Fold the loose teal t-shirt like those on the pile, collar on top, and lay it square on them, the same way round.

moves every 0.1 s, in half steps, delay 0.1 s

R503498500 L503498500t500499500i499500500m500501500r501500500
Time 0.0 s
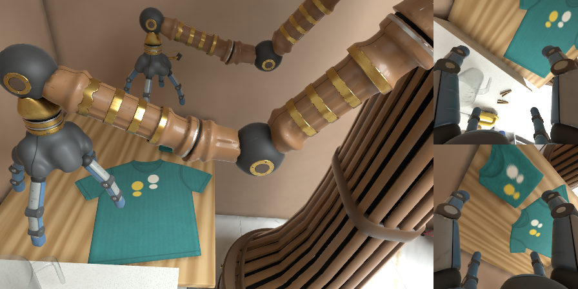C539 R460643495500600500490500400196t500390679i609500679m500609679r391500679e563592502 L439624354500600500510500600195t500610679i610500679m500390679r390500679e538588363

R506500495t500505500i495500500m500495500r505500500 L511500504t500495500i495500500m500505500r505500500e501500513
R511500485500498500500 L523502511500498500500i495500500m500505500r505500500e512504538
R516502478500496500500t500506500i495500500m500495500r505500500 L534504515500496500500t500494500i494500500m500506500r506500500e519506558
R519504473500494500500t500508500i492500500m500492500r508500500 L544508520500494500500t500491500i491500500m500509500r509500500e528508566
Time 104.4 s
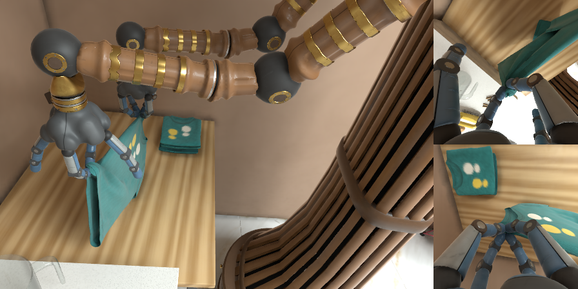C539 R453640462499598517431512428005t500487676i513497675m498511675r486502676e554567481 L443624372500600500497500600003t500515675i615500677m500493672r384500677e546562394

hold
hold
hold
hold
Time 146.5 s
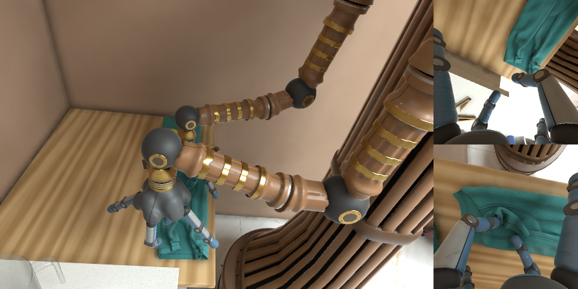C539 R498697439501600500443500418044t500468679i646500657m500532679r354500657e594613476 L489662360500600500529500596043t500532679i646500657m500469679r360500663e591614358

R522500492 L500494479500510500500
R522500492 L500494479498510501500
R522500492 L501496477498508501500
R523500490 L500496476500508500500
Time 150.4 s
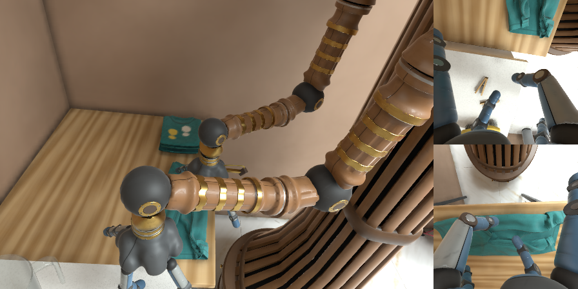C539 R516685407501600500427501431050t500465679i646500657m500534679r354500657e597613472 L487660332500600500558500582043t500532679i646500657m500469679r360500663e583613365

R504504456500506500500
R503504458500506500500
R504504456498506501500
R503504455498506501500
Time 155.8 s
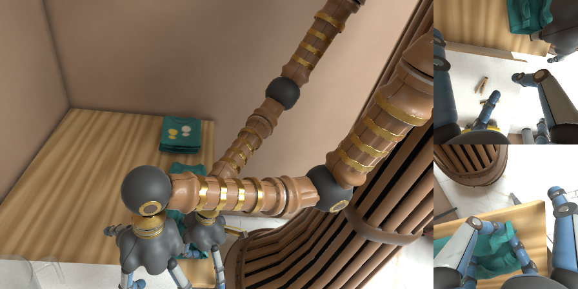C539 R517702371500600500415500447014t500482675i620500675m500516673r378500674e571604455 L487660332500600500558500582043t500532679i646500657m500469679r360500663e583613365

R501502502i496500502
Rt500503499m500496498r503500501
Ri497500501m500497499
Rr504500501
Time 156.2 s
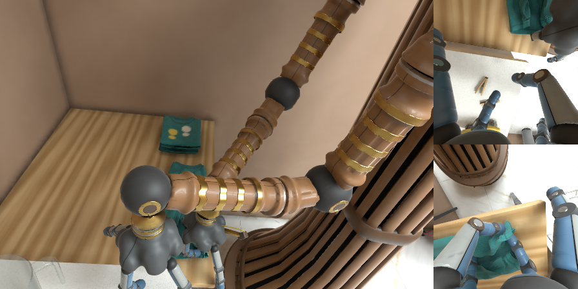C539 R516702371500600501415500448005t500486673i616500677m500510671r380500675e571604455 L487660332500600500558500582043t500532679i646500657m500469679r360500663e583613365

R504502502m500497499r505500502
Rt500503500
Rm500497499
R503504503t500503499
Rt500503499m500495498
R501504502
R501502502t500503499
hold
Rt500504498m500495497
hold
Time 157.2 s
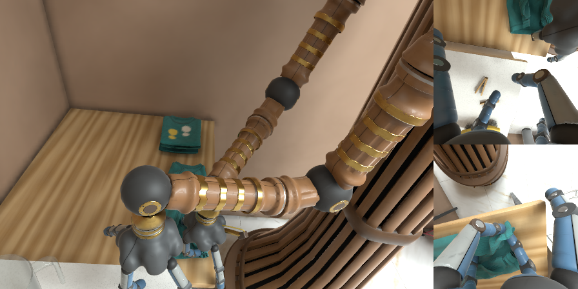C539 R517702371500600501415500447004t500487674i616500677m500510672r381500675e571604455 L487660332500600500558500582043t500532679i646500657m500469679r360500663e583613365

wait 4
R503494503497500503500 L503498503
R503488503495500504500 L502498506
R505486503495500507500 L504498507
R505486503495500507500 L502498509
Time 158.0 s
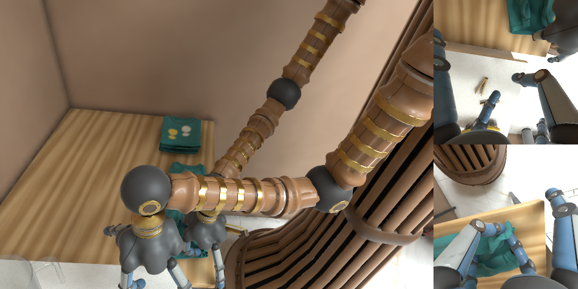C539 R517700371497600498415497447004t500487675i616500677m500510672r384500676e573605457 L487660332500600500557500582043t500532679i646500657m500469679r360500663e584613364

R504490505495500507500 L504498510
R503492503494500508500 L502498511
R505496503494498511500 L501498513
R505496503492500515500 L502498514
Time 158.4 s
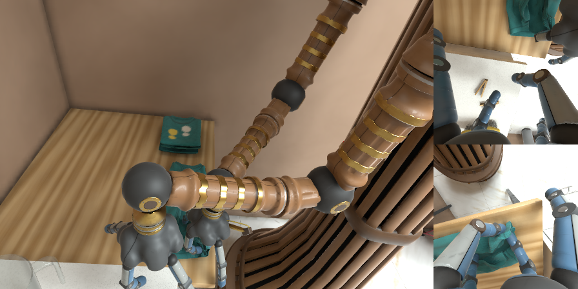C539 R517699371491599494416489447003t500487674i616500677m500510673r384500677e579608461 L487659334500600500558500582043t500532679i646500657m500469679r360500663e584613364

R505498503490500516500 L503500516
R505498503490500516500 L503500519499502498500
R505498503490500516500 L503498521
R507498505490500516500 L500498524
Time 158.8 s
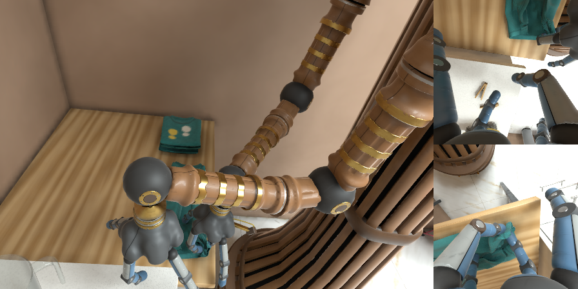C539 R517698371480597487418476448003t500487674i616500677m500510673r384500677e589611465 L487660338501600500558500581043t500532679i646500657m500469679r360500663e585613364

R505498506492500518500m500494497 L501500528
R507500505492500518500 L502502533
R507500502490500516500 L503502537
R505498503490500516500t500504498 L502502541
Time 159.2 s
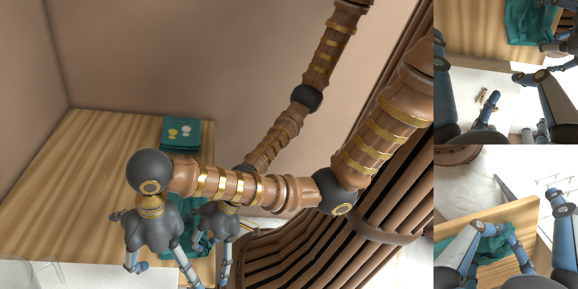C539 R518698371468593481421463450003t500487674i616500677m500510673r384500677e599613469 L486660345501600500558500581043t500532679i646500657m500469679r360500663e586613363

R504498505490502516500 L500504545
R507500505490500516500 L501506550
R505500503492500518500 L501506550
R505500503492500518500 L503508546
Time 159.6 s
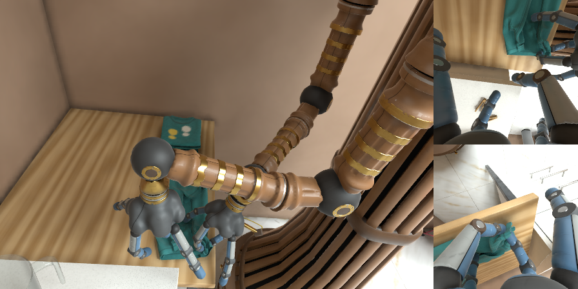C539 R518698372458587475426451453003t500487674i616500677m500510673r384500677e608614471 L486662355501600500558500581043t500532679i646500657m500469679r360500663e587613362

R505500503490500516500t500504498 L503508543
R505500503490500516500 L502508538
R503498503489500518500 L501510534
R505500503490500516500m500493496 L502512530
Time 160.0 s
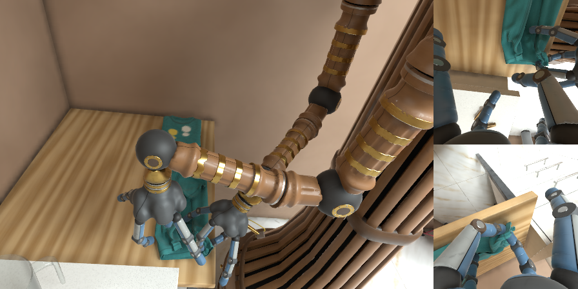C539 R518698372448579469433439457003t500488675i616500677m500510673r384500677e616614473 L486664363501600500558500581043t500532679i646500657m500469679r360500663e588613362

R505500503t500504498 L504512523
R503498500498500504500 L503514516
L503520513
L503524513
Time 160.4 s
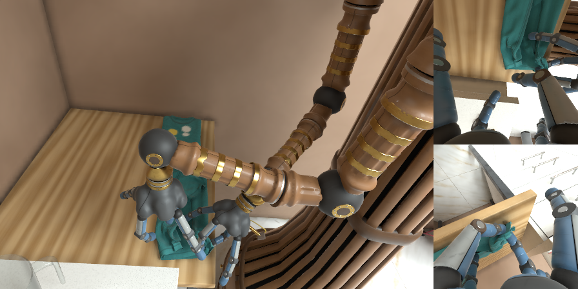C539 R518698372444576467436436458003t500488675i616500677m500510674r384500677e619614473 L486668367501600500558500581043t500532679i646500657m500469679r360500663e589614362

R503500503 L503528513
L502530511
L504534510
L504536507
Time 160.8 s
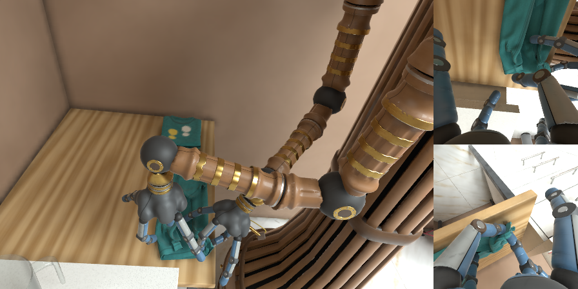C539 R518698372444576467436436458003t500488675i616500677m500510674r384500677e619614474 L487675369501600500558500581043t500532679i646500657m500469679r360500663e590614360

L504536507
L504536507
L502536506
L501534504
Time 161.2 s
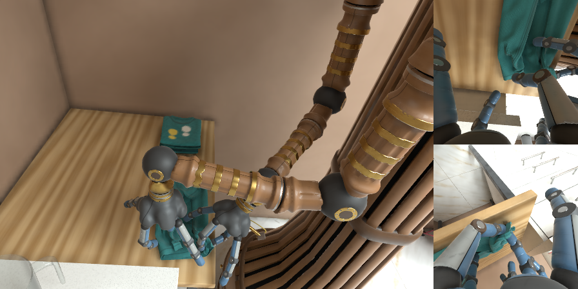C539 R518698372444576467436436458003t500488675i616500677m500510674r384500677e619614474 L487684370501600500558500581043t500532679i646500657m500469679r360500663e590614360

L503532503
L503532503
L503530503
L503524503
